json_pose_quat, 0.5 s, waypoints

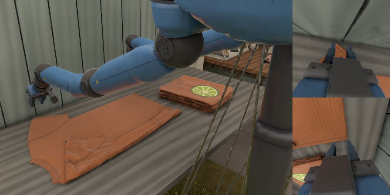R 721 -245 90, 0 0 -100, 100 0 0, 37. L 848 251 96, 60 0 -80, 0 -100 0, 37. Base. Camera -298 724 652, 62 -66 -42, -72 -69 0
{"right": {"position": [0.721, -0.245, 0.090], "rotation": [0.000, -0.709, -0.705, 0.000], "gripper": 0.037}, "left": {"position": [0.848, 0.251, 0.096], "rotation": [0.001, -0.948, 0.000, -0.317], "gripper": 0.037}, "base": [0.000, 0.000, 0.000]}

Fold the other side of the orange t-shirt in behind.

{"right": {"position": [0.720, -0.247, 0.016], "rotation": [0.001, -0.706, -0.709, 0.000]}, "left": {"position": [0.850, 0.253, 0.023]}}
